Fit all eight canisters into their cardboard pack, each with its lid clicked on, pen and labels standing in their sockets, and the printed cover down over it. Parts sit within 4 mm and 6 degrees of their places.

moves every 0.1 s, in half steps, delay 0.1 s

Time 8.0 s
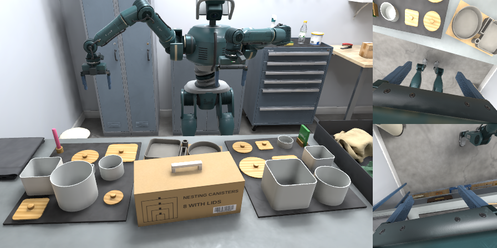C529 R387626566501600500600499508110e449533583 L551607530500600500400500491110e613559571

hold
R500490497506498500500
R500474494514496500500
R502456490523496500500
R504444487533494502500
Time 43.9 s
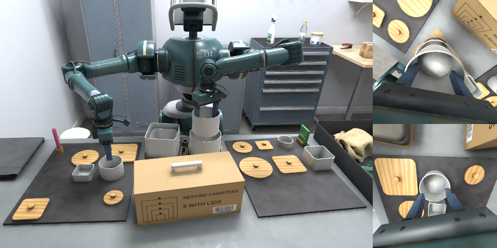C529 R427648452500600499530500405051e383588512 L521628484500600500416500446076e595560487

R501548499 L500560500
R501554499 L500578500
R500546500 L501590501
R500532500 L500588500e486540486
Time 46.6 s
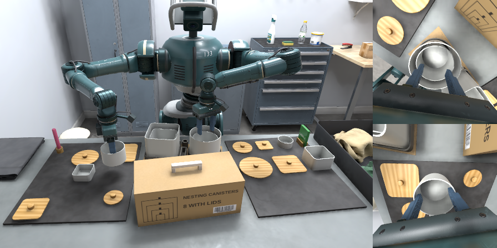C529 R434640454500600499530499405064e385585509 L522636484500600499416500445053e597563487

R590456529 L594478487500474500500
R597468534e533480454 L605502484501470499500e593506561
R599478535e542478448 L608516484501470499500
R599486535 L606518486500470500500
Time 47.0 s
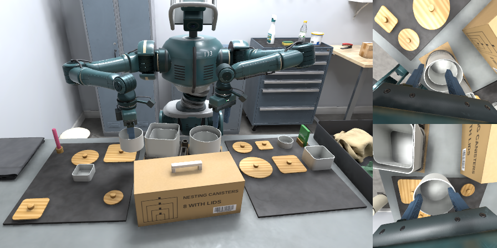C529 R453631461499600499530499405064e392581500 L542632481500600500428500430053e616564500

R599490535 L605516484500470500500
R600492534 L606518486499472499500
R600492534 L606518486500472497500e556522574
R601492535 L608518484501470499500
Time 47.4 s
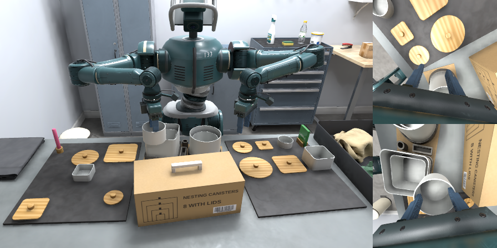C529 R475629468499600499530499405064e405580487 L565636478500600500445500417053e632570516

R601490535 L606516483500470500500
R601492535 L606518486499470499500
R600492534 L605516484499470499500
R599494535 L606516483499472499500
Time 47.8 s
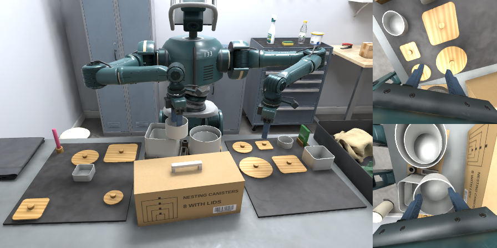C529 R496627476499600499530499405064e424578477 L588639475500600500465500406053e639576532

R597498534 L606518483499472499500
R593506532 L606518483500470500500
R575512525 L606516483500470500500
R546516516e548500495 L606516483499470499500
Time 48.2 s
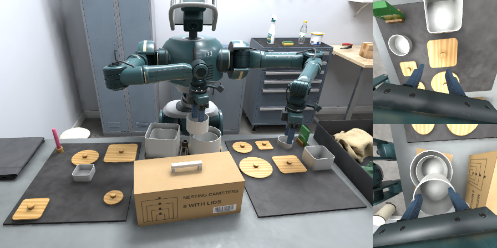C529 R516628483499600499530499405064e444577473 L611643472500600500486500401053e642581541

R521514507 L602516484499472499500
R506508503 L598516486499474499500
L582512487499478499500
R500500500 L558508491500484500500
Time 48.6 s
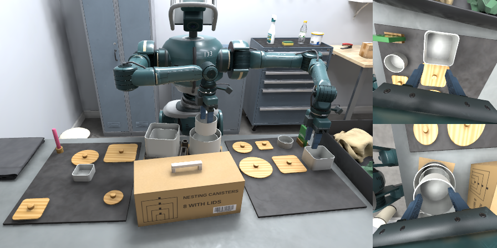C529 R521630485500600499530499405064e447577472 L632646469500600499506499400053e642582543

L531504495500490500500
L511502497
hold
hold
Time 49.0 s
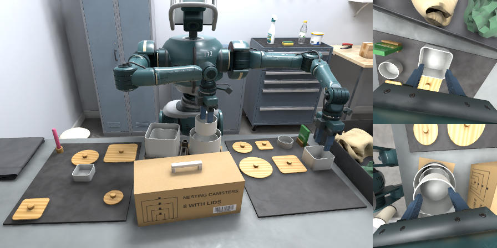C529 R521630485500600499530499405064e447577472 L638647468500600499513499401053e642582543

hold
hold
R500514500 L499514501501500499500
R499532499 L497530503
R499558499 L499546504
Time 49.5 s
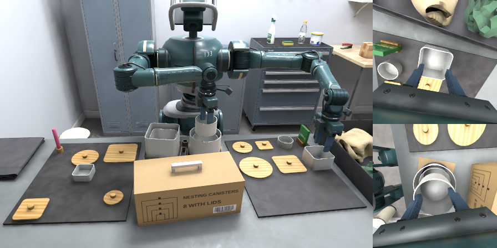C529 R521633484500600499530499405064e447579472 L638650468501600500512500401053e642582542

R500578500e497522500 L500552503e497498489
R499590501e503546500 L500546500e497494494
R500588500 L499530499e499500490
R500574500 L500516500
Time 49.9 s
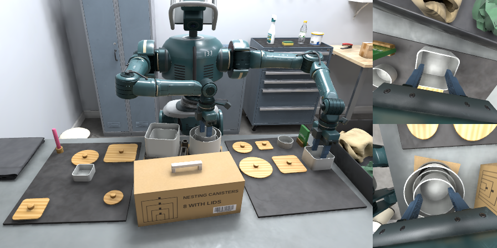C529 R521651485500600500530500405064e447589472 L638660468501600500512500401053e642582540

R500552500
R500536500
R500524500
R500512500
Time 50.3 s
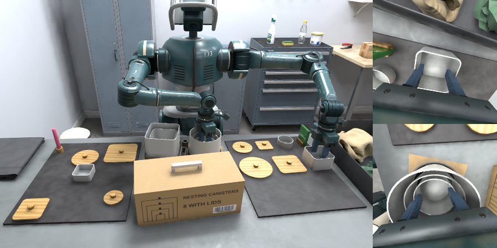C529 R521660484500600499530499405064e448593473 L638660468501600500512500401053e642582540

hold
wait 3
R500500500500500500490 L500500500501502499515
R500500500500500500490
R500500500500500500490 L500500500500500500500
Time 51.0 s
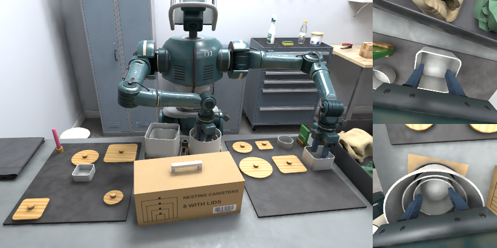C529 R521660484500600499530499405057e448594473 L638660469501600500512500401060e642582540

R500500500500500500477
hold
hold
hold
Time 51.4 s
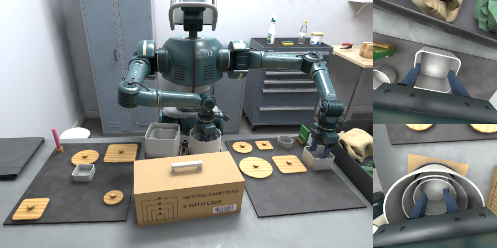C529 R521661484500600499530499405031e448594473 L638660469501600500512500401066e642582540

hold
R500492500 L500492500
R500478500 L500478500
R500454500 L500454500
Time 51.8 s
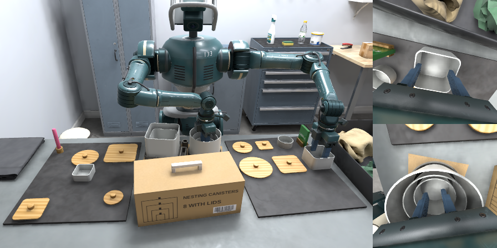C529 R521658484500600499530499405031e448593473 L638658469501600500512500401066e642582540

R500426500 L499426499
R499406499 L497406497
R496396499 L494396500
R475406494500502500500 L473408504
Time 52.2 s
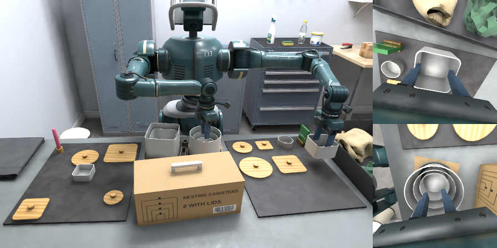C529 R520640484500600499530499405031e446583472 L637640469501600500512500401066e642581543

R445424484500504500500 L438432508500502500500
R418454476501506501500 L409462510500504500500
R404486471501506501500 L398484513500506500500
R399510468500508500500 L394496514e495486480
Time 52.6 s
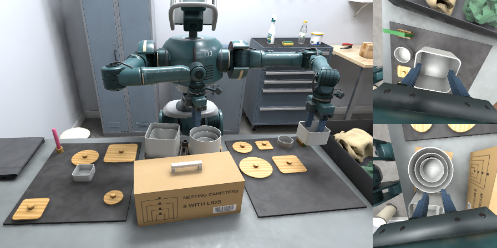C529 R505629480500600499526499404031e430578475 L621630471501600500509500400066e642579543

R397520469500508500500 L391500514501504501500e492480469
R399522470500508500500 L392500516501504501500e491480465
R399522468501508501500 L394500514501504501500
R397522469500508503500 L394500514500504500500
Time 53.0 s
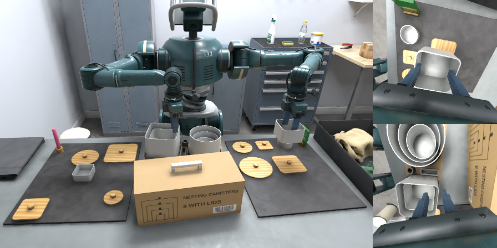C529 R483634473500600499520499402031e409582484 L598630474501600500507500400066e640575535

R397524469499508501500e420506561 L392500513500504500500
R397524469500508500500 L391500514500504500500
R399522468500508500500 L392500516501504501500e464470429
R400522469500506500500 L394498514500504503500e456464429
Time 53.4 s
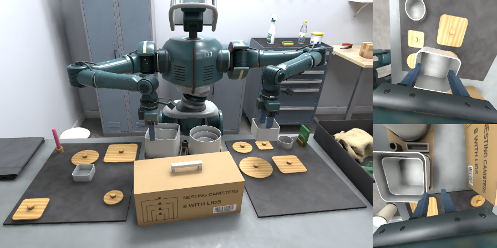C529 R461638466500600500515500401031e393583498 L575630476502600500504500400066e634570521

R400522469499506501500 L394498514499504501500
R397522469500508500500 L394500514500504500500
R397522469500508500500 L394500514501504501500
R399522468499508501500 L394500511500504503500
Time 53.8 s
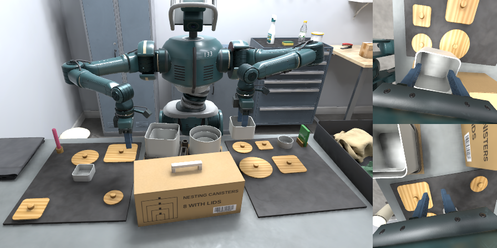C529 R439643460500600500510500400031e384585510 L552630479502600500501500400066e621563504

R399522468499508501500 L394498511499504501500e415474432
R397522466500508500500 L392498513500504500500e405474437
R397522469500508500500 L394500514500504500500e400482444
R401524471500508500500 L394500514500506500500
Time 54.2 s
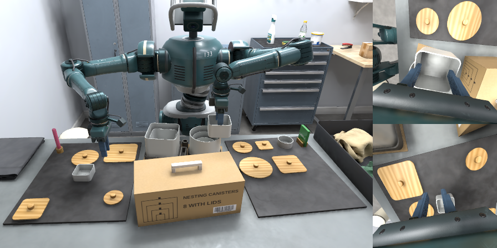C529 R418648453500600500504500400031e380586518 L529630482502600499498499400066e601559490

R406526472499506501500 L394500514
R424524476499506501500 L392500516500504503500
R451522484 L392498513500504503500
R476514493 L392498513499504501500
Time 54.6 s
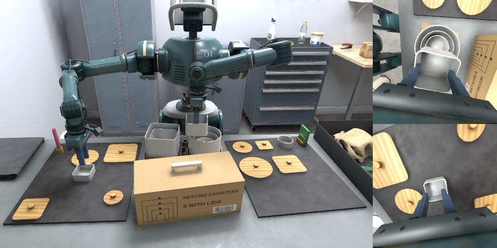C529 R402653448500600500500500400031e380588519 L506630485501600500494500400066e578558482

R492508497 L394500514500504500500e391498492
L397500514500504500500
L401498513499504501500
L418500510499504501500
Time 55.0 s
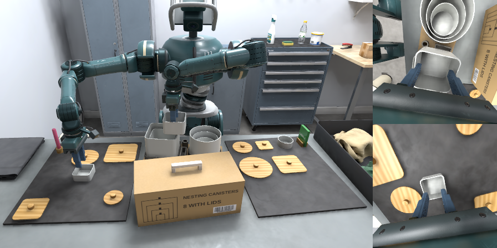C529 R400654447500600499500499400031e380588519 L483630488502600499492500400066e556559482

L443500508
L469500502
hold
hold
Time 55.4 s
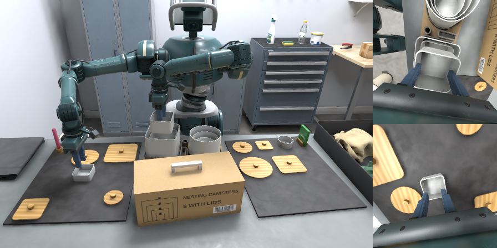C529 R401654447500600499500499400031e380588519 L475630489502600499491499400066e548560483

hold
hold
hold
R501510501 L503514500501502501500
R501524501501502501500 L503532500503502500500
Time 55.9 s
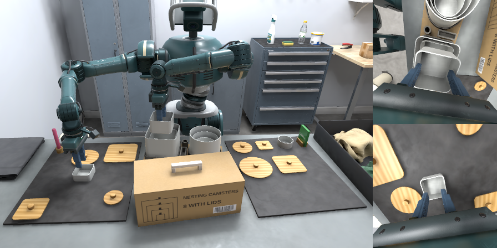C529 R401654447500600499500499400031e380588519 L475630489501600499490499400066e548561482

R501538501 L503558500
R501542501 L500576500
R500538503 L501588501
R500526500 L500586500
